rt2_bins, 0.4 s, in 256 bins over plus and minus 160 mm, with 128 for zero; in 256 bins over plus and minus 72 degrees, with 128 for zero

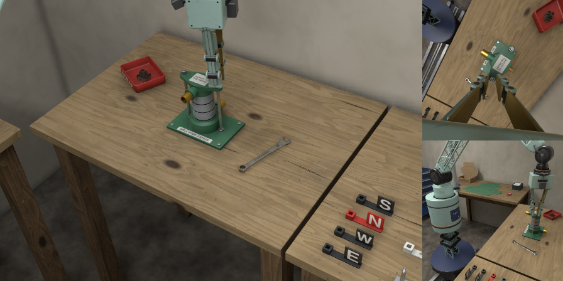R 860 -42 189, 0 0 -100, 91 41 0, 22. Camera -50 -753 997, 58 48 -66, 58 -81 -8

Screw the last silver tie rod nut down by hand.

0 128 128 128 127 128 192 223
